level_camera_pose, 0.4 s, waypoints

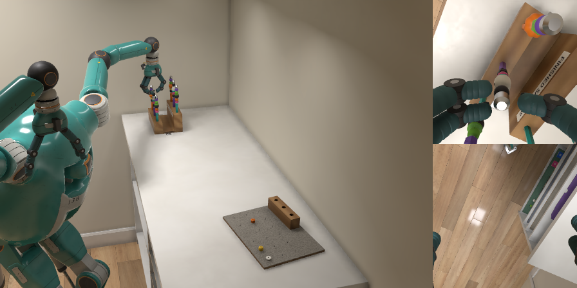R -420 606 1168, -1 100 0, 72 0 70, 126, tips 0 -75 146, 12 74 147, -12 74 147. L -294 805 2259, 0 100 0, 75 0 66, 22, tips 0 20 130, 12 -19 131, -12 -19 131. Base. Camera 1772, 0 43 90, 100 0 0
R395652542499600500572500570126t500500500i500500500m500500500 L426701815500600500575500566022t500500500i500500500m500500500 B500500500

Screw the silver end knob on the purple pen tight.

L426701815500600500489500599022 B499501500
